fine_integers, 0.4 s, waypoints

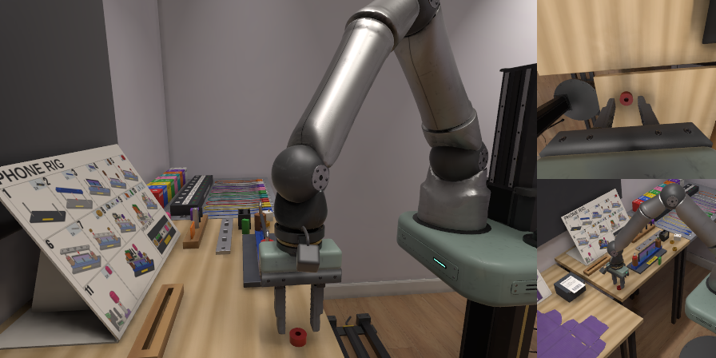R 470 269 833, 0 0 -100, 100 0 0, 40. Base. Camera 548 654 1129, -9 -98 -20, -100 9 -1
47035,26895,83252,-22141,-22247,-61,3978,0,0,0

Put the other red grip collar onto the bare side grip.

46988,26844,81415,-22239,-22216,-9,3978,0,9,0
